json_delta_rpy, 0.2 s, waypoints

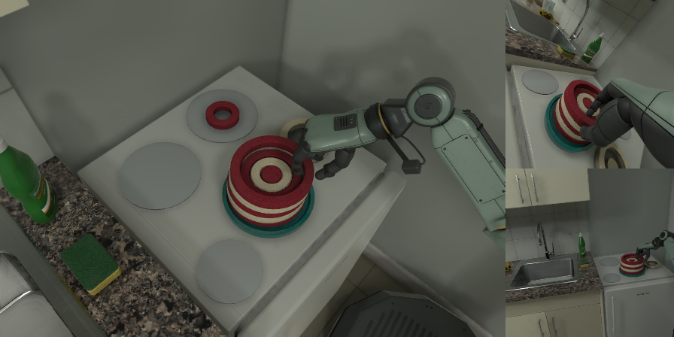R 514 34 970, 16 9 -98, 86 48 19, 13, tips 19 34 148, 21 79 150, 8 53 79, -13 50 72. Base. Camera 358 485 1614, 32 -49 -81, -81 -59 3

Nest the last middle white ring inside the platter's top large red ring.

{"arm": {"position": {"x": 0.0, "y": 0.0, "z": 4.9}, "thumb": {"thumb_x": 0.1, "thumb_y": -0.3, "thumb_z": 0.8}, "index": {"index_x": 0.1, "index_y": 0.1, "index_z": 0.2}, "middle": {"middle_x": 0.0, "middle_y": -1.3, "middle_z": 8.3}, "ring": {"ring_x": 0.0, "ring_y": -1.0, "ring_z": 6.0}}}
